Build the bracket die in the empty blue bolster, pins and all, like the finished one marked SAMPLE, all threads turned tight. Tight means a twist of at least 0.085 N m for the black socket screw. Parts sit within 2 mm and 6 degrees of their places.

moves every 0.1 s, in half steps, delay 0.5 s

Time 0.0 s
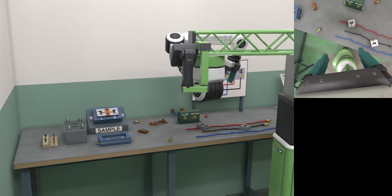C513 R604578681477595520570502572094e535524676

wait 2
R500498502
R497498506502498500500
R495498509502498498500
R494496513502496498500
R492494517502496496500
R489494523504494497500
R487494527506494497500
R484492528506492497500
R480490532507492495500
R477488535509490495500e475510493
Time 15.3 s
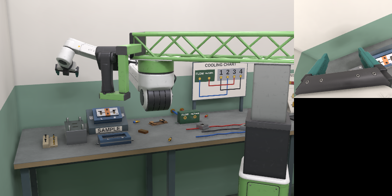C513 R383567710485550585599514509094e474550647

B515522486
B511515490
B506508494
hold
hold
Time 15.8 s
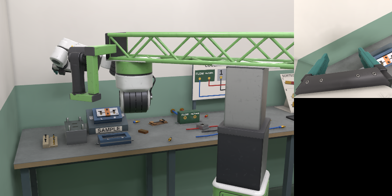C513 R380567715493550586599514500094e464550643

hold
hold
R501502496
R500506488498500500460
R500522466496500498460
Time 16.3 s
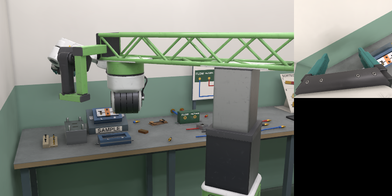C513 R380567716495550586599514498094e462550643

R499540443495500495460
R499560427491498493460
R500572419489498493460
R500576421491500493460
R497574427491500493460
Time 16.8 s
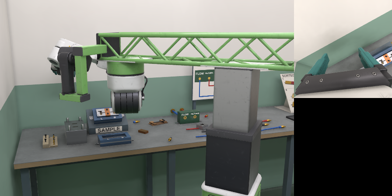C513 R380571711495552585599513498086e463550643

R496572433491498495467
R498574435491498495500
R500576437493498495500e488520500
R498576439493498495500e486510498
R499570445495498495500e486516498
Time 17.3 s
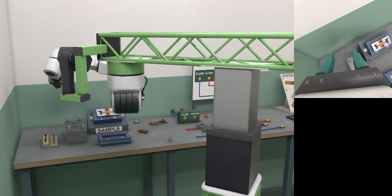C513 R379590691497559581600507498041e464556644

R500566450495498495500e488524498
R499558458494498497500
R499552464494498497500e484514498
R500546470e486496496
R499542474496500498500
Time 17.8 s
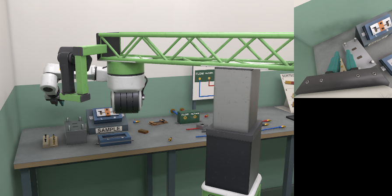C513 R379608677498563578600503500022e461562644

R500542482
R501544490
R501550494498498500500
R500554498
R500552500500500500500
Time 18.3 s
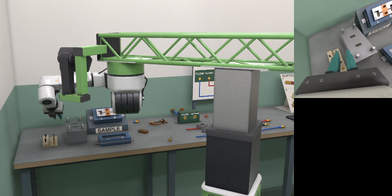C513 R378623667499566575600500501022e458566644

R500542500
R500528498
R500514500
hold
hold
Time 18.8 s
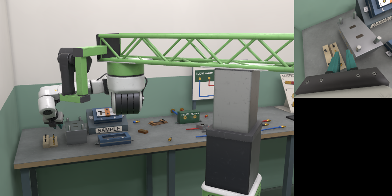C513 R378635666499567574600500502022e456573643

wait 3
R500496498
R500490500
R498476500
R496468501
R489478505
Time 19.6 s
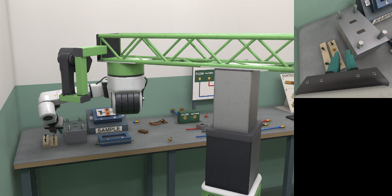C513 R378639666499567574600500502022e456576643

R483496510
R476512511
R476522511
R479528509
R483526508
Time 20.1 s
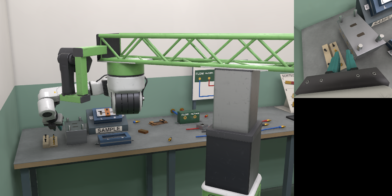C513 R376634666499567574600500502022e455573643

R487524506
R492524503
R496518501
R500508502
R500502500
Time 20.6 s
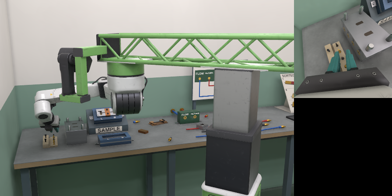C513 R371640669499567574600500501022e450577641

hold
hold
hold
hold
R500502502
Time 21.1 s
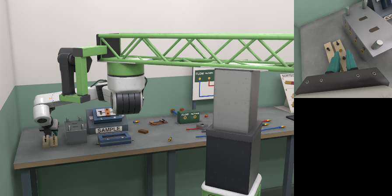C513 R370644670499567574600500502022e449579641

R499506504
R499514508
R499522510
R499526508
R499526504
R498516502
R500508500
hold
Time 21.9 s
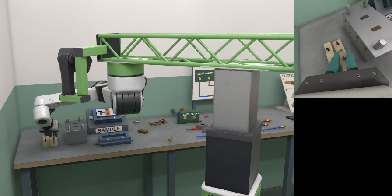C513 R370647671499567574600500501022e448581640

hold
hold
R500500500500500500478
hold
hold
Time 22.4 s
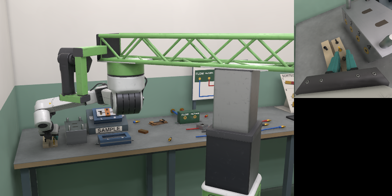C513 R370651672499567574600500502022e448583640

hold
hold
hold
hold
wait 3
R500494500
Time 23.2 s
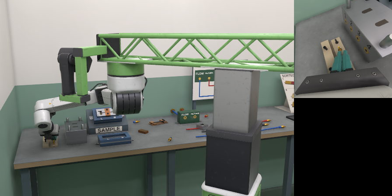C513 R370651672499567574600500502005e448583640

R500488500
R500470500
R502454500
R508436499
R516426500
R534416502500504500500
R552414501498506500500
R566420500498506500500
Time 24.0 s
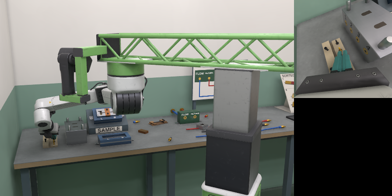C513 R370645672499567574600500502005e449580641

R576434502500506500500
R584458503500508500500
R589480501500510500500
R593494502498510498500
R593498502498510498500
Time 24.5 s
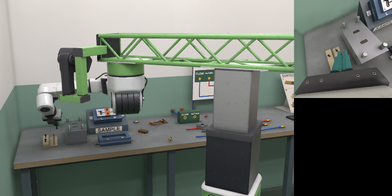C513 R380624672501567574600500499005e460567644

R593502502500510500500
R591506501500510500500
R587516501500510500500
R580528502500510500500
R574538501500508498500
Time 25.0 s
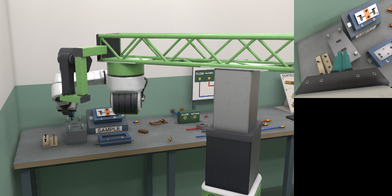C513 R401618672506568573600500492005e480562646

R568540501500508498500
R559538499500508500500
R550536500500506500500
R544532500500506500500
R538528501
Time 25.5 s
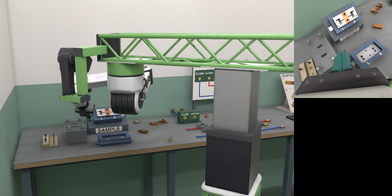C513 R426624672513567573599500483005e498564644

R530528500500504500500
R520530501
R512532500500502500500
R506530501e498508502
R500520500e494506501
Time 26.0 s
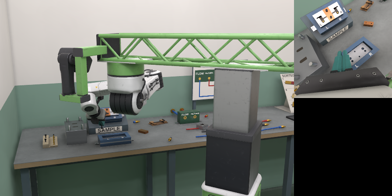C513 R439632672517567572597500477005e508568642

R500510500
R500504498
hold
hold
hold
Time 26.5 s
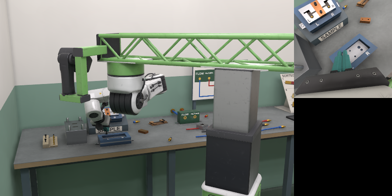C513 R443640672518567572597500476005e509572641

hold
R502502502
R501506504
R501514506
R501520508502500500500
R501520506
R500516502
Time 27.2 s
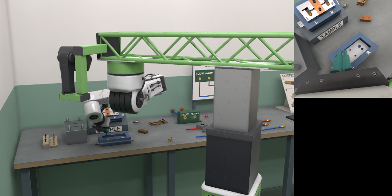C513 R443641672518567572597500476005e509572641

R500512500
R500510500
R500508500
hold
hold
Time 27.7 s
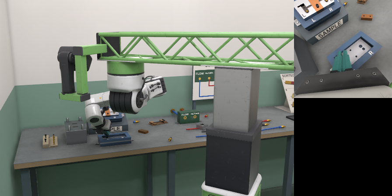C513 R443646674518567572597500476005e509575641

R500500500
hold
hold
R500500500500500500517
hold
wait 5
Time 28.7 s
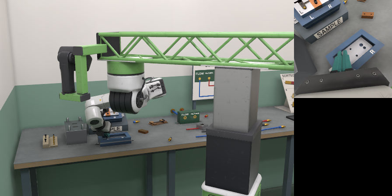C513 R443648674518567572597500476005e509576641

hold
R500494500
R500488500
R496470499
R488452500500498500500
R466436502500496500500
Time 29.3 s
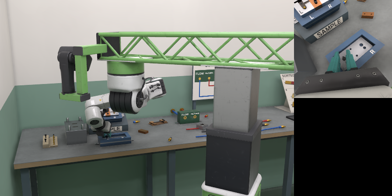C513 R443648674518567572597500476022e509576641

R441428503498492500500
R419424504498490500500
R406430506500490500500
R401450505500488500500
R401468505500488500500
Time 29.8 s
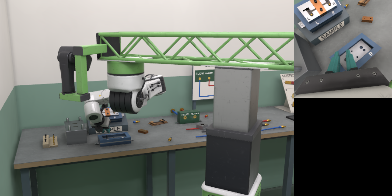C513 R438636674516567573598500478022e507571642

R401484505500490500500
R399494505500490500500
R401500505500488500500
R402500506502490500500
R403502504502490502500
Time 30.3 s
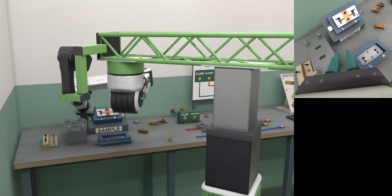C513 R413622676509567573599500488022e489564646

R405508504500490502500
R417522506500492500500
R429536503502494500500
R445544503502494500500
R457548503
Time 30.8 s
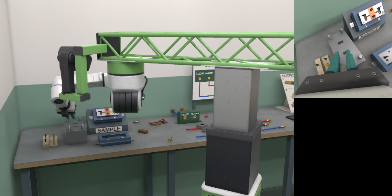C513 R386623677502567574600500497022e467566646

R466546502500496502500
R470542500
R480536501
R486530500502498500500
R494518501
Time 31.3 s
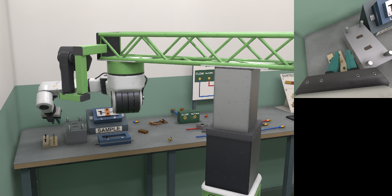C513 R370632679500567574600499501022e451573642

R498510500
hold
hold
hold
hold
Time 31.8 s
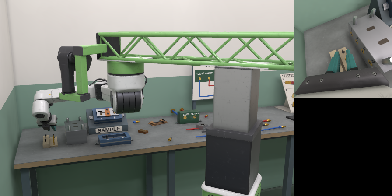C513 R365641679498567575600500503022e446578640

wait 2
R499500504
R499504510
R499512522
R498518534
R497522538498500500500
R495524536
R497526524
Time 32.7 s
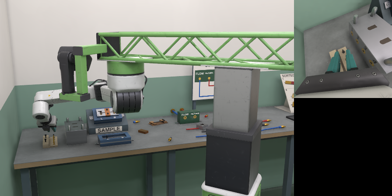C513 R365642680498567575600500503022e446579640

R499526510
R500518502
R500508502
R502502500
hold
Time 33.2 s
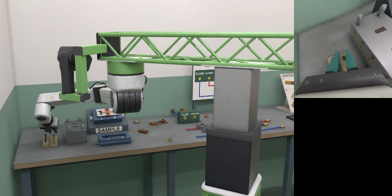C513 R364648689498567574600500503022e444583639

hold
R500500500500500500478
hold
hold
hold
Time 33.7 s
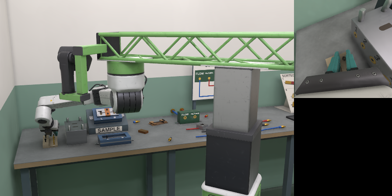C513 R364651689498567574600500503022e444584638

hold
hold
hold
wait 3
R500496500
R500488500
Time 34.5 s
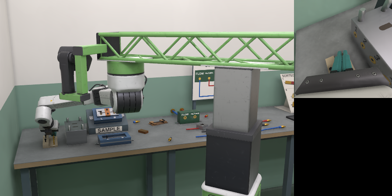C513 R364651689498567574600500503005e444584638

R500470500
R502452500
R508434499
R520424499500502500500
R539414497500506500500
R559408495500508500500
R577418494498510500500
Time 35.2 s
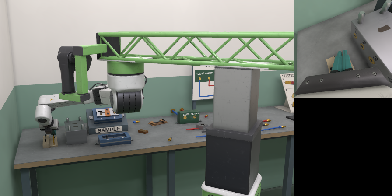C513 R364647689498567574600500503005e445581639

R592438494498514500500
R606464491498516500500
R618484491498518498500
R624498490498518498500e588484507
R626504490498520500500e593484502
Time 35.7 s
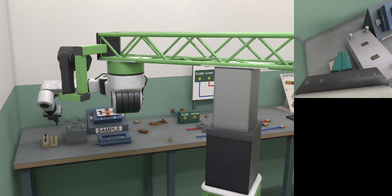C513 R374625688500567574600500499005e458568644

R629514488498520500500e593496498
R626524490500520500500
R618532489500520500500
R612536490500520498500
R600534491500518498500
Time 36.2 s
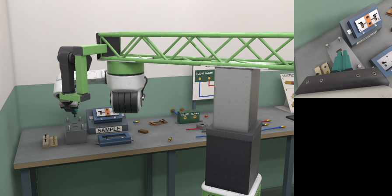C513 R404618685511568572599500485005e482562646

R590532491500516500500
R582528492500514500500
R573524493500512500500
R565520494500512498500
R557520495500510498500e530488488
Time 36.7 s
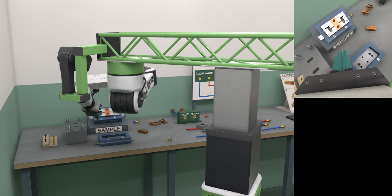C513 R435625682524568569595500468005e504565643

R547522494500508500500e517478492
R537522495500506500500e513486494
R523530497500504500500
R512536500500504500500
R506538501
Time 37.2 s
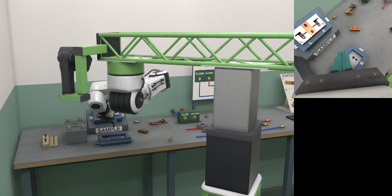C513 R456632680532568566590500457005e516566639

R502536500
R500524500
R498512498
hold
hold
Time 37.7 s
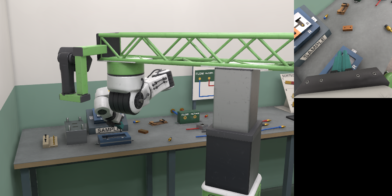C513 R463641679535568565588500452005e518568638

hold
hold
hold
R500500500
R500502500
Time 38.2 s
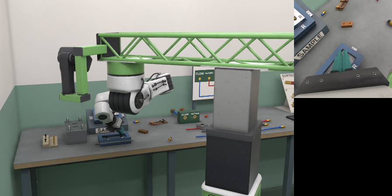C513 R463645679535568565588500452005e518570638

R500506500
R500510500
R500510500
R500508500
R500506500
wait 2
R500500500502500500500
hold
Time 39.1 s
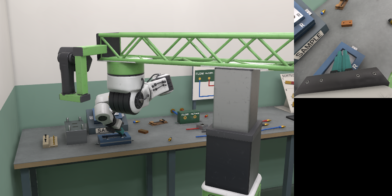C513 R463647679535567565588500452005e517572638

hold
R500500500500500500517
hold
hold
hold
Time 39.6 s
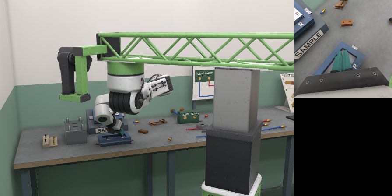C513 R463648679535567565588500452005e517572638

hold
hold
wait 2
R500496500
R500490500
R498474498500498500500
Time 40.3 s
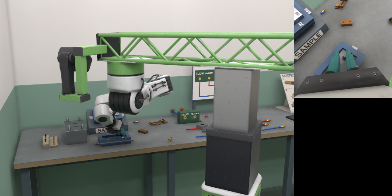C513 R463648679535567565588500452022e517572638

R490458497500496500500
R467448494498492500500
R439446488498484502500
R413448483498478502500
R398452479498474500500
R390456478496470499500
R390456478498470502500
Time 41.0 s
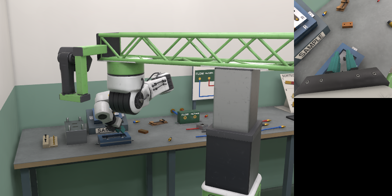C513 R459640678533567566589500455022e516567639

R390462478498472502500
R388470476498472500500
R388480476498472500500
R390490476498472502500
R390498476498472502500
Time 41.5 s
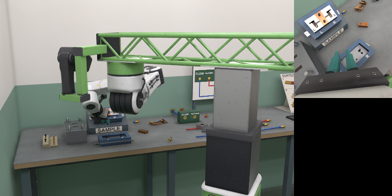C513 R436628674518569570597500476022e502561643

R392500476500472500500
R398504477500474500500e430502499
R406512480500476500500
R424528482500480502500
R441544484500486502500
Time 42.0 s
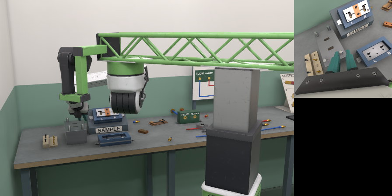C513 R403622667497571570600500504022e482560646

R459550491500490500500
R469552492500492500500
R476548495500494502500
R482542496500496502500
R486536496500496500500
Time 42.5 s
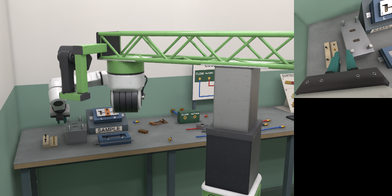C513 R381627663485571569598500522022e466564645

R490530497
R496520498
R500510500
hold
hold
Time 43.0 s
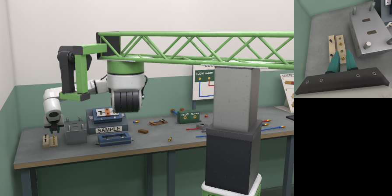C513 R373640661480571568596500528022e460572644

hold
hold
hold
R498502502
R498506504
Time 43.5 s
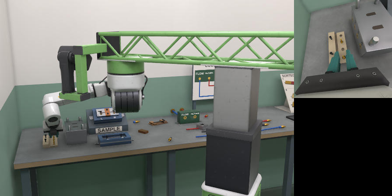C513 R373643661480571568596500529022e460574644

R495514505
R495520507
R495522505
R498522502
R500516500
R500508500
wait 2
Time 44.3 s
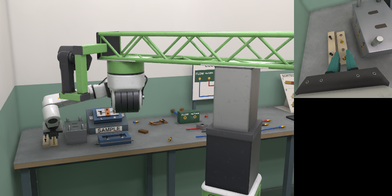C513 R372647663480571568596500528022e459577644

R500498500500500500478
hold
hold
hold
hold
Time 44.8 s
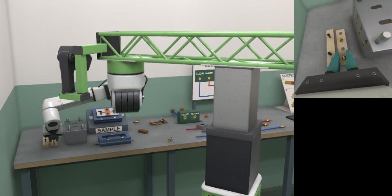C513 R371650663480571568596500529022e458578643

hold
hold
hold
R500496500
R500488500
R502470500
